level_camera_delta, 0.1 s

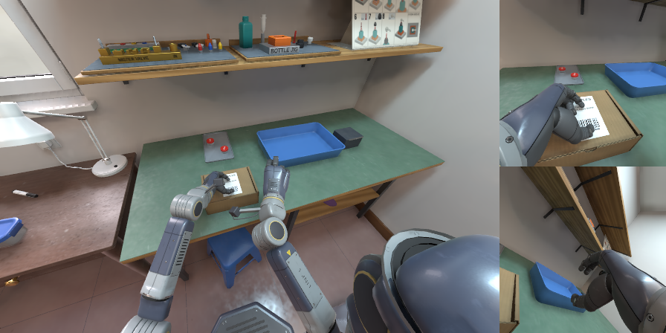R 84 429 413, 23 56 79, 3 -82 57, 49, tips 15 14 124, 24 79 126, 7 79 125, -10 40 66, -22 39 60. L -83 530 441, 58 73 36, 35 18 -92, 25, tips 17 -20 124, 15 -76 125, 6 -43 74, -10 -40 66, -21 -39 60. Base. Head -16 44. Camera 625, 0 69 72, 100 0 0

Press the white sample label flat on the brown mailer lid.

R500500500500500500501t500499500i500500500m500500500r500500500l500500500 L497473500500500500507t495508500i499496500m500500500r500500500l500500500 B500500500
